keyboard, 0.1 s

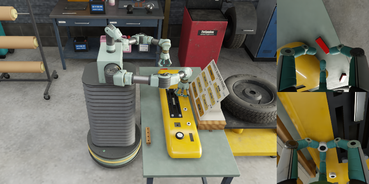R 384 1319 1507, 1 100 0, -72 1 70, 22, tips 0 -19 131, 17 10 131, -16 9 131. L 273 1326 1955, 0 100 0, -2 0 100, 38, tips 0 27 133, 23 -14 132, -23 -13 133. Base. Camera 1382, 1 65 76, 100 -2 0

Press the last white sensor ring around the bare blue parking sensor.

R> d1 r3 x15
